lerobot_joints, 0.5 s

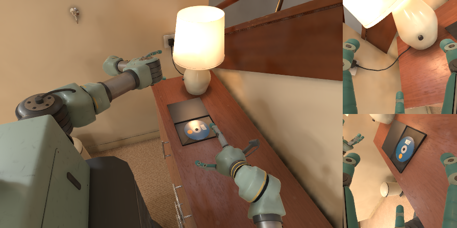R joints 69 17 -81 92 -98 45 -40, 489 164 149, 0 85 -53, 0 -53 -85, 142, tips 0 -81 147, 71 41 146, -71 41 147. L joints 79 33 113 92 106 141 89, 405 706 163, 92 16 -35, 11 -98 -16, 142, tips 0 82 146, 71 -41 146, -71 -41 146. Torso joints 373. Camera 269 -160 717, 15 68 -72, 96 -26 -5
{"right_j1.pos": 68.7, "right_j2.pos": 17.1, "right_j3.pos": -80.8, "right_j4.pos": 92.2, "right_j5.pos": -98.4, "right_j6.pos": 44.9, "right_j7.pos": -39.9, "right_grip.pos": 100, "right_thumb_x.pos": 0.0, "right_thumb_y.pos": -81.4, "right_thumb_z.pos": 146.5, "right_index_x.pos": 71.1, "right_index_y.pos": 41.1, "right_index_z.pos": 146.4, "right_middle_x.pos": -70.8, "right_middle_y.pos": 40.8, "right_middle_z.pos": 146.6, "left_j1.pos": 79.1, "left_j2.pos": 33.3, "left_j3.pos": 112.7, "left_j4.pos": 91.7, "left_j5.pos": 106.2, "left_j6.pos": 141.3, "left_j7.pos": 88.9, "left_grip.pos": 100, "left_thumb_x.pos": 0.0, "left_thumb_y.pos": 81.7, "left_thumb_z.pos": 146.2, "left_index_x.pos": 71.0, "left_index_y.pos": -40.7, "left_index_z.pos": 146.2, "left_middle_x.pos": -71.2, "left_middle_y.pos": -41.4, "left_middle_z.pos": 146.2, "t1.pos": 372.6}

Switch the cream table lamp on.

{"done": true}
